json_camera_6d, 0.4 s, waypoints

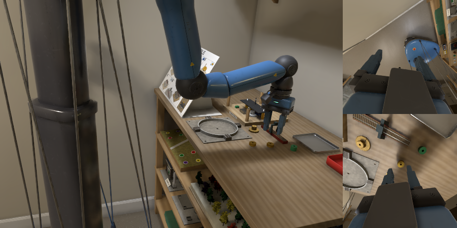R 360 52 1030, -4 92 39, 79 27 -55, 38. L -493 -170 1360, -4 92 39, 91 19 -36, 94. Base. Camera 1367, 4 -92 -39
{"right": {"position": [0.360, 0.052, 1.030], "rotation": [0.615, -0.287, 0.734, 0.787, 0.273, -0.553], "gripper": 0.038}, "left": {"position": [-0.493, -0.170, 1.360], "rotation": [0.402, -0.344, 0.849, 0.915, 0.191, -0.356], "gripper": 0.094}, "base": [0.000, 0.000, 0.000]}

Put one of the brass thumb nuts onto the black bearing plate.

{"right": {"position": [0.358, 0.105, 1.047], "rotation": [0.610, -0.288, 0.739, 0.792, 0.268, -0.549], "gripper": 0.038}, "left": {"position": [-0.493, -0.170, 1.360], "rotation": [0.402, -0.344, 0.849, 0.915, 0.191, -0.356], "gripper": 0.094}, "base": [0.000, 0.000, 0.000]}
